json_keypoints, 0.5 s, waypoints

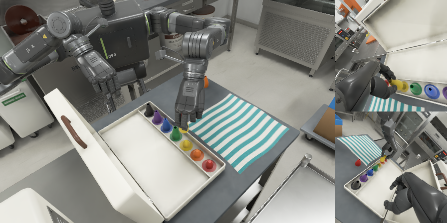R 471 -97 1080, 0 0 -100, 90 43 0, 21, tips 15 22 124, 15 72 125, 6 43 74, -10 40 66, -21 39 59. L 634 78 1019, -2 0 -100, -79 61 1, 13, tips 16 -33 124, 24 -60 125, 7 -60 126, -10 -42 56, -22 -42 51. Base. Camera 1027 -93 1508, -67 21 -72, 37 92 -8
{"right": {"points": [470.7, -96.6, 1200.1, 452.1, -105.6, 1080.1, 489.0, -88.3, 1080.1], "thumb": [14.9, 21.9, 124.2], "index": [15.0, 71.8, 125.3], "middle": [6.3, 43.4, 74.0], "ring": [-10.1, 40.0, 66.0], "little": [-21.4, 39.1, 59.5]}, "left": {"points": [636.1, 78.8, 1139.1, 620.7, 88.3, 1019.4, 646.5, 68.4, 1018.9], "thumb": [15.7, -32.6, 124.4], "index": [23.8, -59.9, 125.3], "middle": [6.7, -60.5, 126.3], "ring": [-9.8, -42.5, 55.8], "little": [-22.0, -42.1, 50.7]}, "base": [0.0, 0.0, 0.000]}

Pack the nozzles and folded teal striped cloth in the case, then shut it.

{"right": {"points": [470.1, -96.7, 1200.5, 451.5, -105.7, 1080.5, 488.5, -88.3, 1080.4], "thumb": [14.5, 21.6, 124.5], "index": [15.3, 72.7, 125.6], "middle": [6.2, 43.5, 73.9], "ring": [-10.2, 40.2, 65.4], "little": [-21.1, 39.1, 59.6]}, "left": {"points": [643.3, 77.7, 1137.9, 634.6, 83.7, 1018.0, 650.6, 71.6, 1017.9], "thumb": [16.7, -42.1, 121.9], "index": [22.8, -55.9, 124.3], "middle": [5.5, -54.4, 123.2], "ring": [-9.9, -42.4, 56.2], "little": [-21.3, -41.3, 51.3]}, "base": [0.0, -0.1, 0.000]}
